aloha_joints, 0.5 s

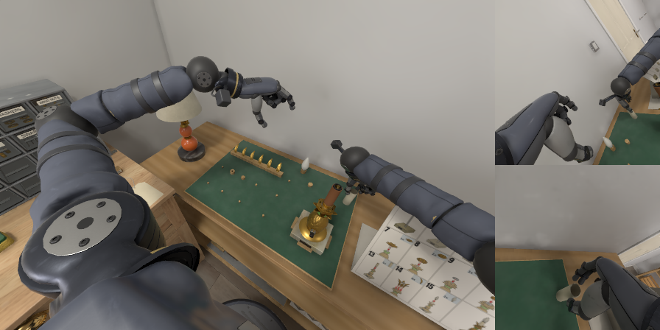R joints 81 0 -98 57 49 -84 101, 665 -11 86, 0 0 -100, 79 -61 0, 34, tips 15 24 124, 24 72 125, 6 73 125, -10 40 66, -21 39 59. L joints 84 85 -69 119 100 -36 -3, 519 269 361, 40 -30 -86, -69 52 -50, 50, tips 15 -2 124, 15 -92 126, 7 -43 74, -10 -40 66, -21 -39 59. Torso joints 660. Base. Camera 113 51 613, 55 44 -71, 63 -78 0
[1.470, 1.476, -1.203, 2.079, 1.741, -0.636, -0.050, 0.53, 0.015, -0.002, 0.124, 0.015, -0.092, 0.126, 0.007, -0.043, 0.074, -0.010, -0.040, 0.066, -0.021, -0.039, 0.059, 1.409, 0.002, -1.704, 0.998, 0.860, -1.473, 1.762, 0.35, 0.015, 0.024, 0.124, 0.024, 0.072, 0.125, 0.006, 0.073, 0.125, -0.010, 0.040, 0.066, -0.021, 0.039, 0.059, 0.660, 0.000, 0.000, 0.000]

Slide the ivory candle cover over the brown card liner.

[1.470, 1.476, -1.203, 2.079, 1.741, -0.636, -0.050, 0.53, 0.015, -0.002, 0.124, 0.015, -0.091, 0.126, 0.007, -0.043, 0.074, -0.010, -0.041, 0.065, -0.021, -0.039, 0.059, 1.391, -0.006, -1.709, 0.979, 0.847, -1.456, 1.765, 0.33, 0.015, 0.025, 0.124, 0.024, 0.068, 0.125, 0.006, 0.068, 0.125, -0.010, 0.040, 0.066, -0.021, 0.039, 0.060, 0.660, 0.000, 0.000, 0.000]
